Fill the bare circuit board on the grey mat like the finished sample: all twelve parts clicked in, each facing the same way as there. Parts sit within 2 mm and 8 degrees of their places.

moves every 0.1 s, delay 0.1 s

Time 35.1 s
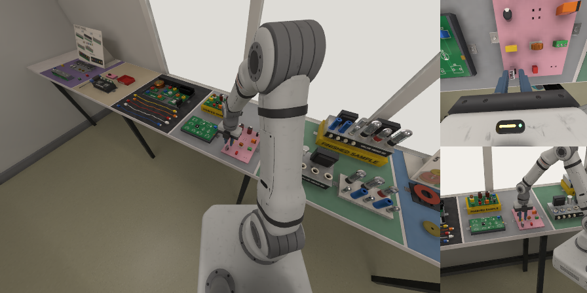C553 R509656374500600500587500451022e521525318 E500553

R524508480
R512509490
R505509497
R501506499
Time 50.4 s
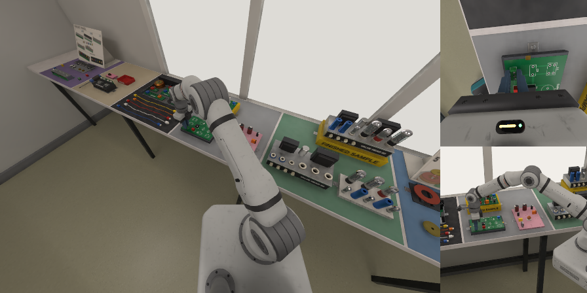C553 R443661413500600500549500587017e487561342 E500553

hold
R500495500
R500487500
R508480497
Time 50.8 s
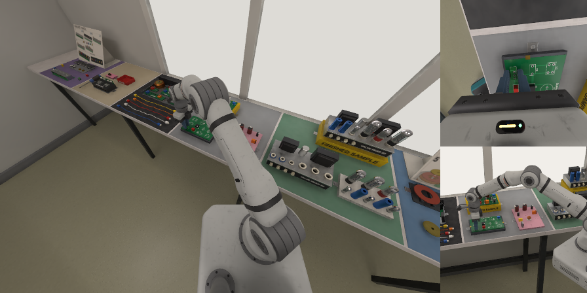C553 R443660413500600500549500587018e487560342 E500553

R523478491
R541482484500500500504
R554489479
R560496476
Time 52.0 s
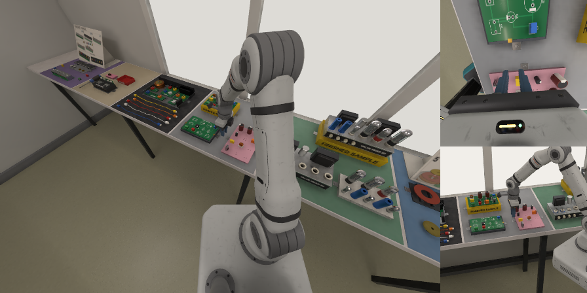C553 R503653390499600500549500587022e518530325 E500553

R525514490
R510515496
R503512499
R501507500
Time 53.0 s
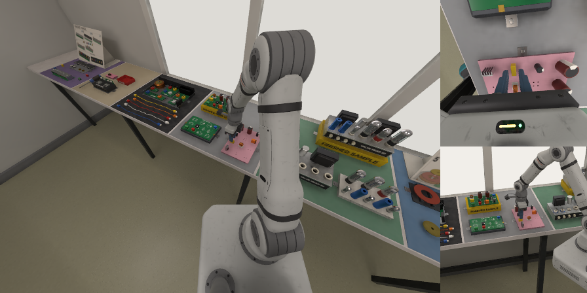C553 R512659387500600500549500587022e523530326 E500553

R500510500
R500513500
R499512500
R500509500
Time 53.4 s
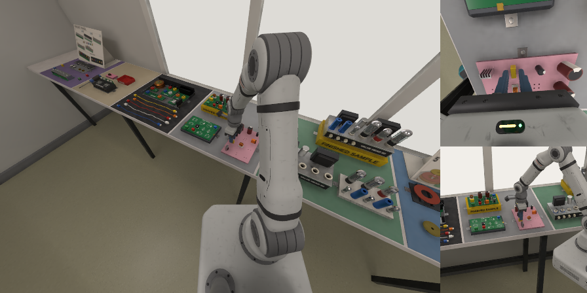C553 R512662387500600500549500587022e522531328 E500553

R500505500500500500479
R500502500
hold
hold
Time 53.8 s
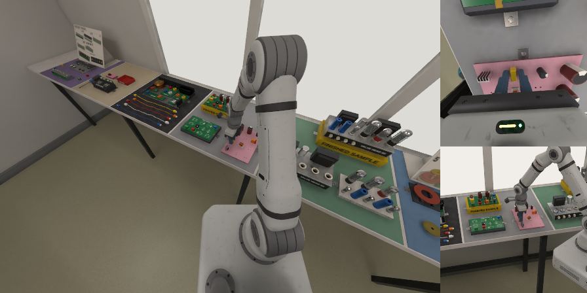C553 R512665387500600500549500587021e522533330 E500553

hold
hold
R500499500
R500492500
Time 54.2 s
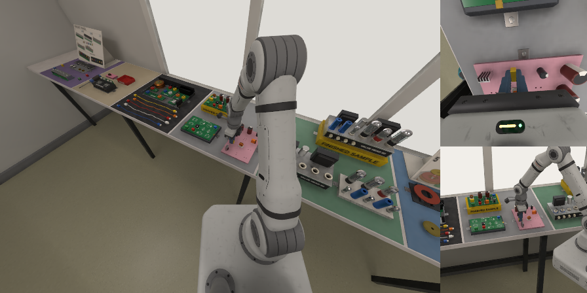C553 R512665387500600500549500587011e522533330 E500553

R498484501
R485479508
R470479517
R455484525
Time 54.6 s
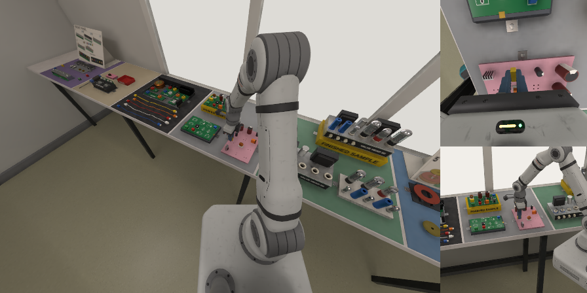C553 R509659389500600500549500587011e521531328 E500553

R448489529
R445493531
R444496532
R444498531
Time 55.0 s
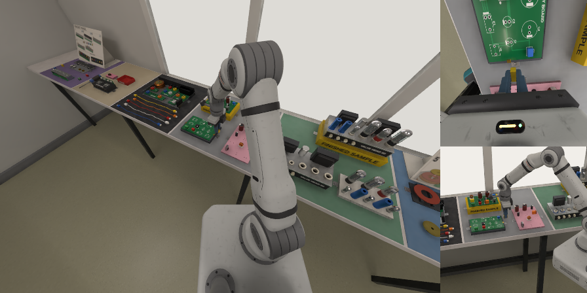C553 R488654400500600499549500587011e512536331 E500553

R444498531
R445499531
R446500531
R450502528
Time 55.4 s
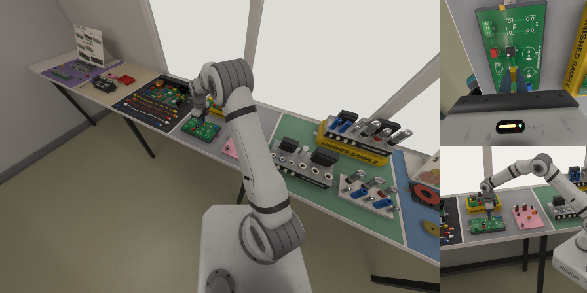C553 R466654413500600499549500587011e501547339 E500553

R455504525
R468507518
R481509511
R492508505
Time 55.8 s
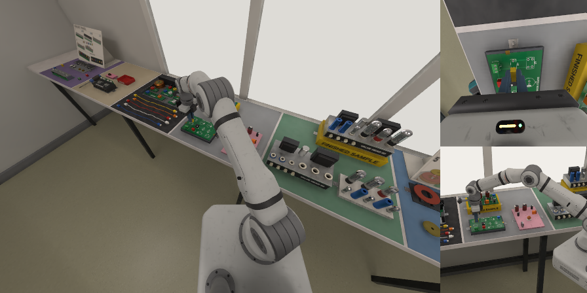C553 R450656422500600499549500587011e492562345 E500553

R497506502
hold
hold
R501499499
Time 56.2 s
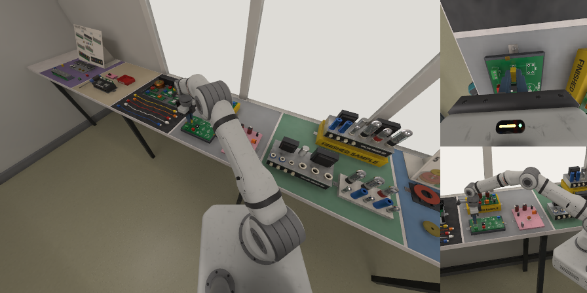C553 R449658423500600500549500587011e490565347 E500553

hold
hold
R500500500
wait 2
R500502500
R499504500
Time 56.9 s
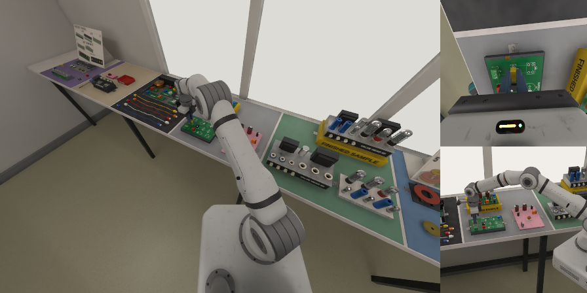C553 R449658423500600500549500587011e490565347 E500553

R499506500
R499508500
R500511500
R500516500
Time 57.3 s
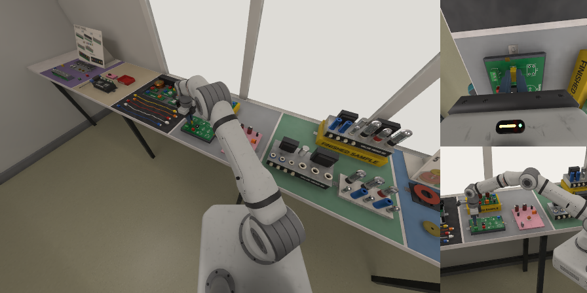C553 R448660423500600500549500587011e490566347 E500553

R500522500
R500527500
R500529500
R500527500
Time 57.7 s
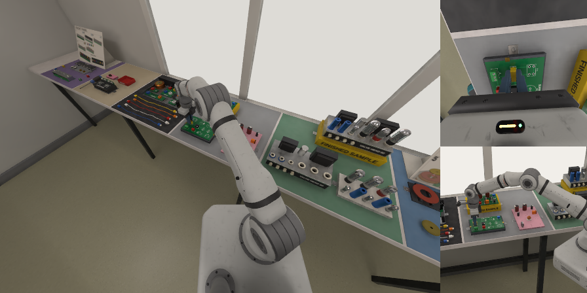C553 R448661424500600501549499587011e489567349 E500553

R500518500499500500500
R500503500
R500499500
R500497500
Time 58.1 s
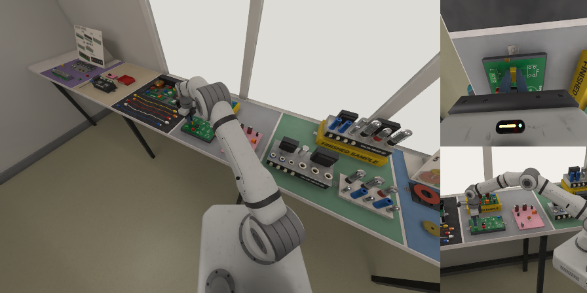C553 R449662423500600500549500587011e490567347 E500553

hold
hold
hold
R500499500500500500500
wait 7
R500500500500500500510
R500500500500500500506
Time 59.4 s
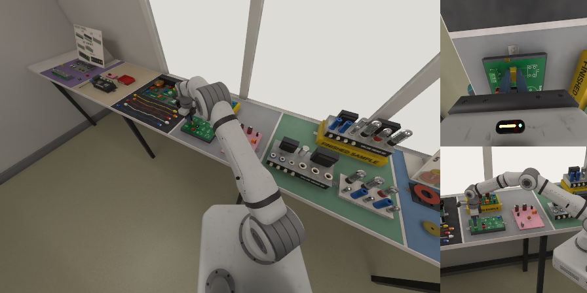C553 R449662423500600500549500587011e490567347 E500553

hold
hold
R500497499
R500488499
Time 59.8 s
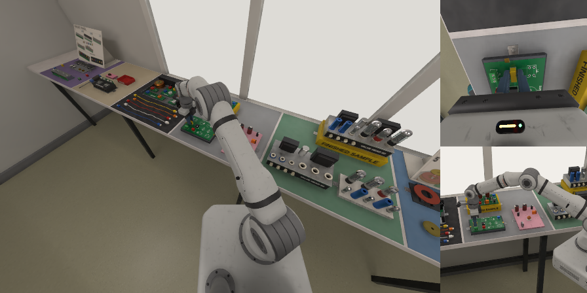C553 R449662423500600500549500587017e490567347 E500553

R503477498
R514471495
R529472491500500500509
R546481486
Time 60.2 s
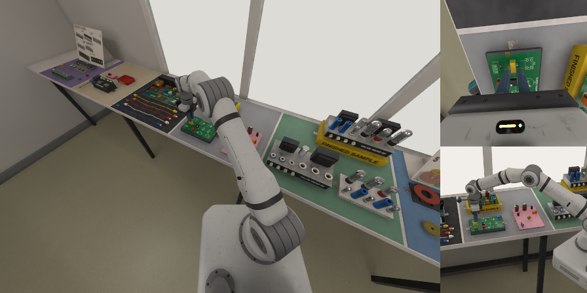C553 R452653421500600500549500587017e492562345 E500553

R558491482
R564498479
R564499479
R564501479
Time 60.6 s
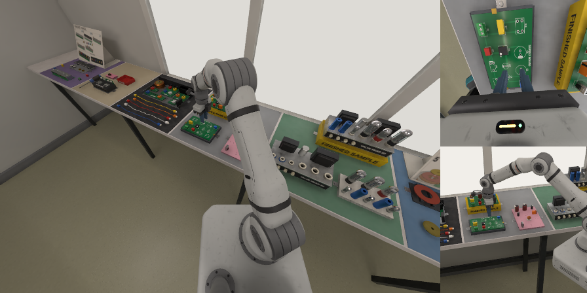C553 R475649414499600500549500587026e503547339 E500553

R564502479
R564503479
R563504480
R559507481
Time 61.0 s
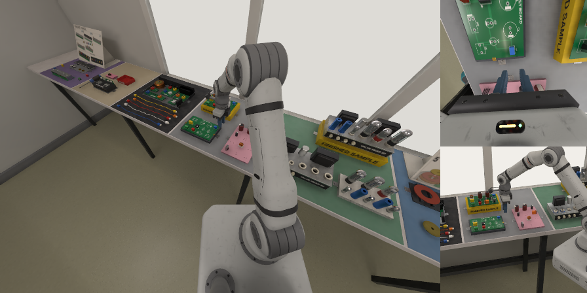C553 R500650406499600500549500587026e516537334 E500553

R551510484
R536513488
R521514493
R509513497
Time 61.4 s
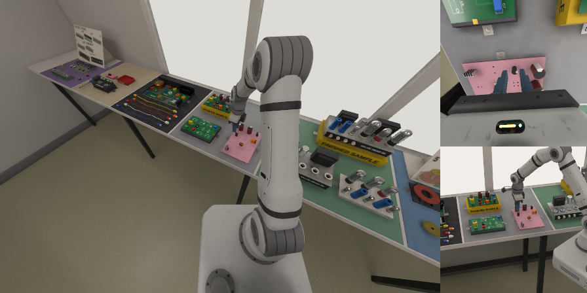C553 R518655400499600500549500587026e525533331 E500553

R503509500
hold
hold
hold
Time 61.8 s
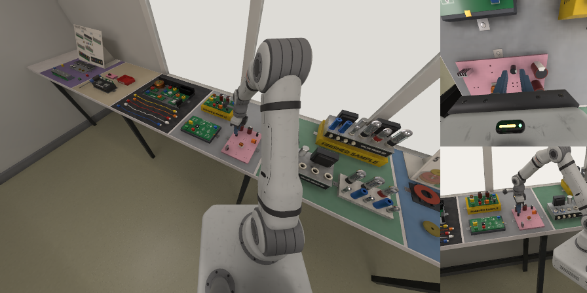C553 R520658400500600500549500587026e526534333 E500553

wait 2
R500506499
R500512499500499500500
R500515500
R500513500
